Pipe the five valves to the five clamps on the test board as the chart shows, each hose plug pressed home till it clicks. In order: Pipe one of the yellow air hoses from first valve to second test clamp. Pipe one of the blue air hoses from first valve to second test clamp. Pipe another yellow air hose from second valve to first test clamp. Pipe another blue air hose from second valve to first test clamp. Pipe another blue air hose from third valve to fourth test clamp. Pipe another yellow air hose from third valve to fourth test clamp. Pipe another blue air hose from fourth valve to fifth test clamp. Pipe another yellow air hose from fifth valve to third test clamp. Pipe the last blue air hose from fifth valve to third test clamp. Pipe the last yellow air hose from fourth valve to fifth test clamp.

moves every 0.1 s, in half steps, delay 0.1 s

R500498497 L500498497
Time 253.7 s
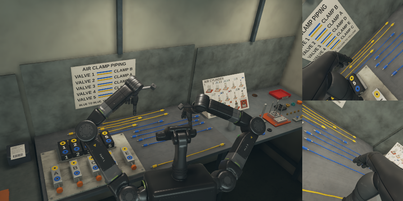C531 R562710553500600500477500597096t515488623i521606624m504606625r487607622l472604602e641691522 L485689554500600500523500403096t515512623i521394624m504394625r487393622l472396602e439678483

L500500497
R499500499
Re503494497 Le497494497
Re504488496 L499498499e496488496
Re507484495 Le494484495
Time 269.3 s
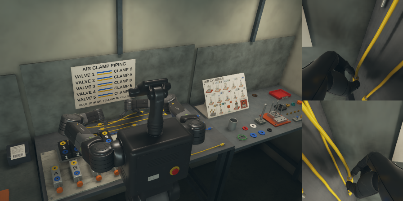C531 R495757649561573530455501590002t515535624i516558625m507545562r490542556l478542551e539694575 L393758589440574470546501411002t516465624i519442626m506455562r490458556l478458551e410693513

R523444499483496533500t502522492i504478491e576460517 L562448461517496467500t503471487i502529486e455466460
R525448496481496534500t502524491i504477490r500501500e576464511 L566452460517494467500t505468485i504532484
R527448494481496534500t501520493i501480492 L570452461517494467500t506466484i505533483
R526452491481496534500t502523491i503477490 L574456462517496467500
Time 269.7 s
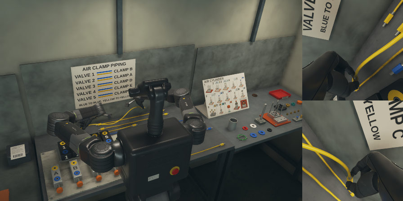C531 R499747648541589521452501588001t515535624i516558626m507545562r490543556l478542550e556685578 L407749581460589479548501413001t514465624i516442626m507455562r490457556l478458551e399685504

R526454489482496532500t502522492i504478491 L577458465519496466500
R526456486482498532500t501515495i503485494 L580460464519496466500
R527460481480498531500 L583464467517496467500
R527462479479496532500 L583468470518496468500e491500486
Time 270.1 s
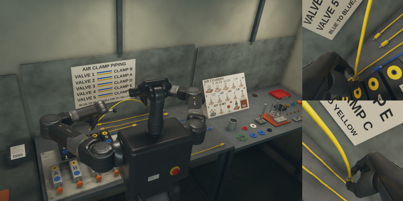C531 R503738646518598510450500587002t515535624i518559626m507545562r490543556l478542550e572682578 L424741574482598491551501414001t516465624i516442626m507455562r490457556l478458551e394683497

R527466476479496532500 L586470473518496468500e494502492
R528468474479496532500t502517494i502483494 L589470472519496466500t503469486i506530485e497508495
R529470470480496531500t502515495i502485495 L591474474519496466500t503472488i505527487e500518497
R529472467480496531500t502517494i502483494 L591478477521496468500t503471487i506528486e503518503
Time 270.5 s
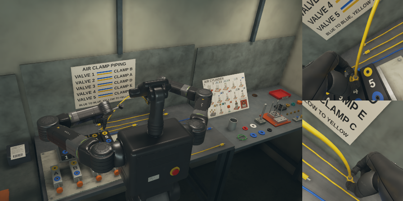C531 R508731640495600496448501585002t515535624i517559626m507545562r490543556l478542550e585682575 L443735569506600504553501415001t516465624i516442626m507455562r490457556l478458551e392684495

R529478464479496532500t502515495i502484494 L592482478520498469500t502472488i505527487
R531482463479496532500t501519493i502481492 L594484479520498469500t501480492i504519492
R532482459480496531500t502522491i504478490 L593484484520496469500t500483494i503516494
R533486454479494529500t502525489i505475489 L591488485521496468500
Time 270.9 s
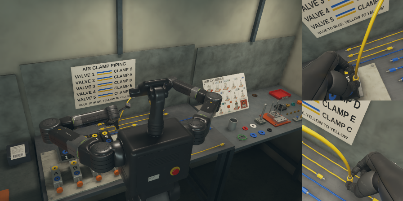C531 R513727632473595482445500584002t515535624i516558626m507545562r490543556l478542550e598685570 L463731565527594519555500417001t516465624i519442626m507455562r490457556l478458551e394689497

R533490454479494529500t503528487i506473487 L593492486521496471500e527538530
R533492454479496529500t503531485i506470485 L591494488521498471500e531540531
R528494460483498525500t503532485i506469484 L573496490517498475500e531538525
R520496469487498518500 L552498493513498482500e527534518
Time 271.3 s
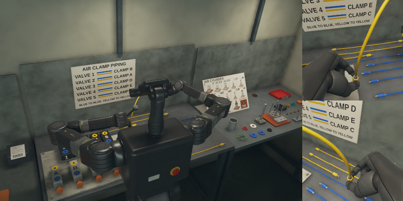C531 R520725623455583468443500582001t516536624i516558625m507545562r490543556l478542550e609688563 L483729564546583532557500418002t515465624i516442626m507455562r490457556l478458551e400697503

R509496481492498509500t502529487i505471486 L525498496e515516511
Rt501521491i503479491r500500499 L507500495501500496500
Rt501514495i502485495
hold
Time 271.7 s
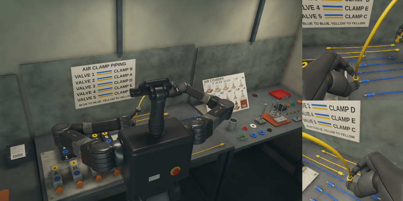C531 R521724620450579464442500581001t515536624i517558626m507545562r490543555l478542550e613689560 L488729563551578536558500419002t515465624i516442626m507455562r490457556l478458551e403701505

Rt501515495
Ri502484494
hold
R497496495
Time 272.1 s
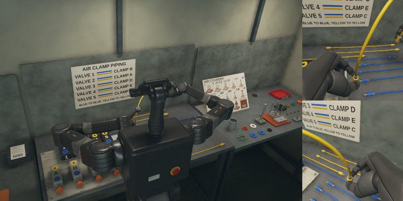C531 R521725620450579464442500581002t515535624i516559626m507545562r490543555l478542550e613689560 L488729563551578536558500419002t515465624i516442626m507455562r490457556l478458551e403701505

L497500497
hold
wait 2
R500498497 B500500502
B501501510
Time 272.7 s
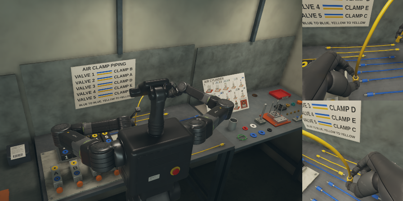C531 R521724619450579464442500581002t515535624i516558626m507545562r490543555l478542550e613689560 L488729563551578536558500419002t515465624i516442626m507455562r490457556l478458551e403701504

B501503520
B501504531
B501505540
B502506550
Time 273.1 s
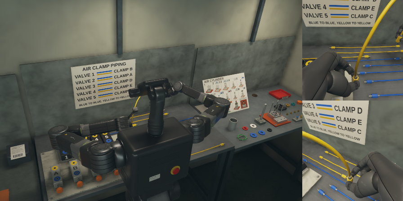C531 R512725620452579461438500578002t515535624i516558626m507545562r490543555l478542550e607689565 L482729562549579538562500422002t515465624i516442626m507455562r490457556l478458551e400701498

B503507557
B503508564
B502508570
B502509574
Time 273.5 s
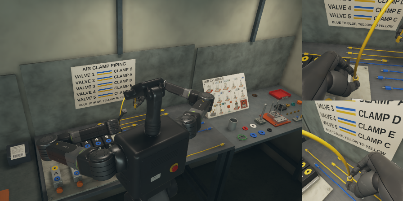C531 R483725617459579454425500566002t515535624i516558626m507545562r490543555l478542550e586689580 L463729555541579546575500434002t515465624i516442626m507455562r490457556l478458551e393701478

L501496496501500501500 B503509577
B503510579
B503510579
B503509577
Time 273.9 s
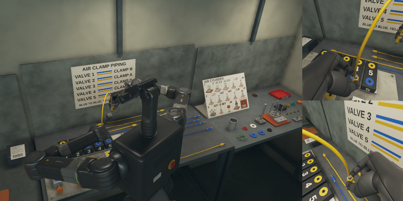C531 R446725605471579446412500547002t515535624i516558626m507545562r490543555l478542550e554689593 L441729540529578555588500453002t515465624i516442626m507455562r490457556l478458551e391701449

B503509574
B502509570
B502508564
B502507558
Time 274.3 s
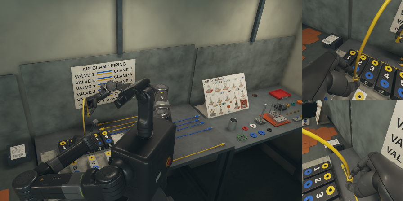C531 R412725586484579441403500526002t515535624i516558626m507545562r490543555l478542550e521689598 L423729522516578560597500474002t515465624i516442626m507455562r490457556l478458551e394701422

B502506549
B502505541
B501503530
B501502520
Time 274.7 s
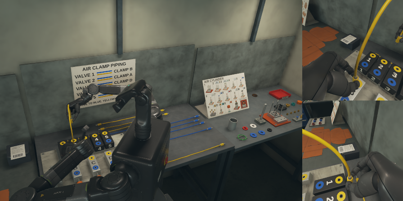C531 R393725568494579439401500511002t515535624i516558626m507545562r490543555l478542550e498689598 L413729506507578562599500489002t515465624i516442626m507455562r490457556l478458551e400701404

R504496498499500501500 B500501510
hold
hold
Rt500516494r500500501
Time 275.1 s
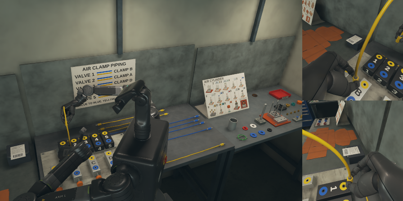C531 R389724564496578438400500507002t515535624i516558626m507545562r490543555l478542550e493690597 L411729503504578562600500493002t515465624i516442626m507455562r490457556l478458551e402701399

hold
hold
hold
hold
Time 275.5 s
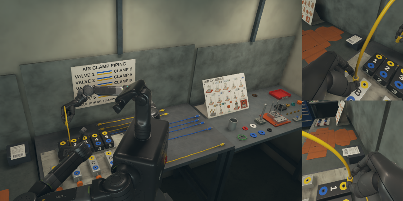C531 R389724564496578438400500507002t514535624i516558626m507545562r490543556l478542550e493690597 L411729503504578562600500493002t515465624i516442626m507455562r490457556l478458551e402701399

R496512486 L498512511
R490530475503502500500 L493530529497500500500
R481552461506502500500 L487552547494502500500
R476560455507502498500 L482564559494502500500e504526555
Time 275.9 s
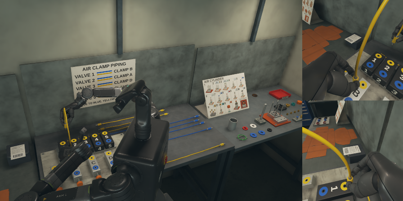C531 R387729561495579439400500508002t514535624i516558626m507545562r490543556l478542550e492691597 L410734507504579561600500493002t515465624i516442626m507455562r490457556l478458551e403703402

R479564457 L483564552494502500500t502481493e505524548
R484556467504502498500 L488556537t502478491i503521492e508524536
R493546481 L495546517t503474489i504524489e508524518
R500534492501500501500 L500536503t503472487i505527487
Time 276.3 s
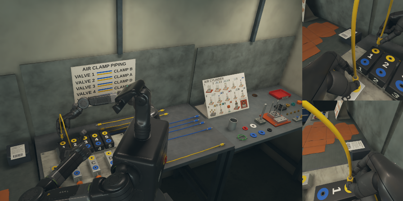C531 R383742554496581442400501508002t514535624i516558626m507545562r490543556l478542550e486694595 L407747517505581558600500491001t516465624i516441626m507455562r490457556l478458551e404708411

R503518497 L503518497t502474489i505526488
Lt501482493i503518493
Lt500484494i503516494
hold
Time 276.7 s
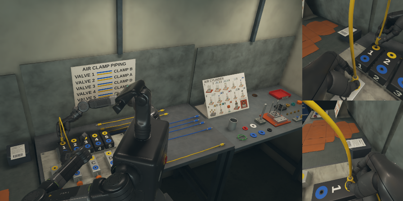C531 R383746553496581442400501508002t514535624i516558626m507545562r490543556l478542550e485696594 L407751517505581558600500491001t516464624i516442626m507455562r490457556l478458551e405711412

hold
hold
hold
hold
hold
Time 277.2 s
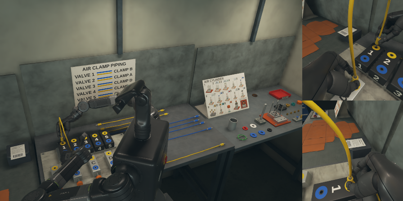C531 R383746553496581442400501508002t514535624i516558626m507545562r490543556l478542550e485696594 L407751517505581558600500492001t516464624i516441626m507455562r490457556l478458551e405711412

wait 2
R501498499 L500498497
R503500500 L497500495
R503504500 L498504493
R501506499 L500508494
R501506496503500500500 L503508497497500503500
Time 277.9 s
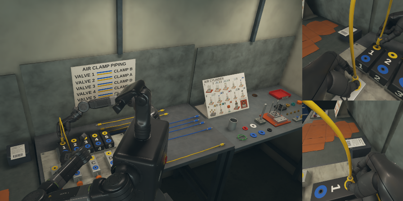C531 R383747554496581442400501508002t514535624i516558626m507545562r490543556l478542550e485697594 L406752517505581558600500491001t516464624i516441626m507455562r490457556l478458551e405712411

R503504494507500501500 L504506501492500509500
R503500494509500502500 L506502503492500512500
hold
L503498497
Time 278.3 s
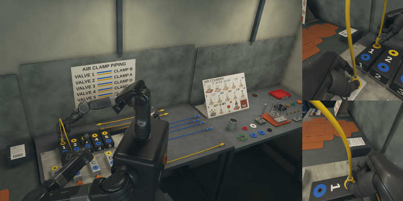C531 R383748553495584445400500508002t514535624i516558626m507545562r490543556l478542550e485696594 L407753517500584555599505491001t516464624i516441626m507455562r490457556l478458551e405712414

hold
hold
hold
hold
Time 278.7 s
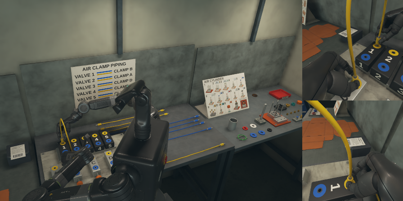C531 R383748553495584445400500508002t514535624i516558626m507545562r490543556l478542550e485696594 L407753517500584555599505491001t516464624i516441626m507455562r490457556l478458551e405712414

hold
R501504499 L501504499497500500500t499484495i503517494
R503512497 L501510499496500502500
R503514497501500499500t501517494i503483494 L501514499t499482494i502519493
